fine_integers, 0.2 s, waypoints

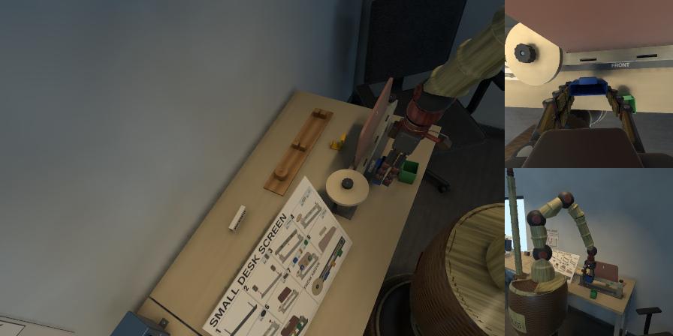R 365 -186 126, 16 16 -98, 1 -99 -16, 67. Base. Camera 306 396 929, 43 -42 -80, -83 -53 -18
36475,-18627,12624,-29749,48,-2358,6690,0,0,0

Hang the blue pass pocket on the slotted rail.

39050,-18493,12717,-29749,48,-2358,5615,32,-56,1
